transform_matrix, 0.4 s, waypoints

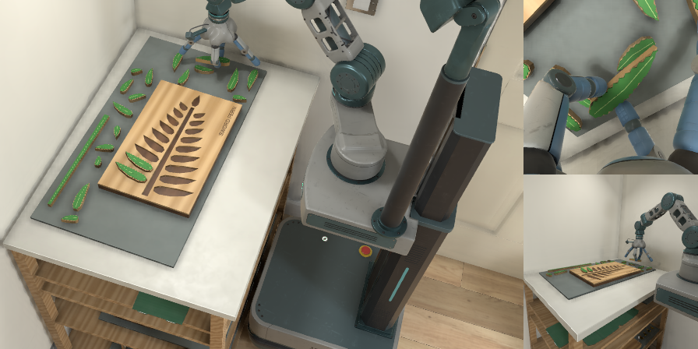R 539 -274 74, -3 0 -100, 12 -99 0, 22, tips 0 -19 158, 112 0 147, 0 21 158, -116 0 145. Base. Camera 91 1109 1491, 11 -58 -81, -95 -29 8
matrix: 0.992 0.122 -0.027 0.539 0.122 -0.993 -0.003 -0.274 -0.027 -0.001 -1.000 0.074; gripper: 0.022; thumb: 0.000 -0.019 0.158; index: 0.112 0.000 0.147; middle: 0.000 0.021 0.158; ring: -0.116 0.000 0.145
base: 0.000 0.000 0.000

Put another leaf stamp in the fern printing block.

matrix: 0.760 0.649 -0.025 0.534 0.650 -0.760 0.004 -0.185 -0.016 -0.019 -1.000 0.078; gripper: 0.007; thumb: 0.000 -0.016 0.157; middle: 0.000 0.016 0.155; ring: -0.117 0.000 0.144
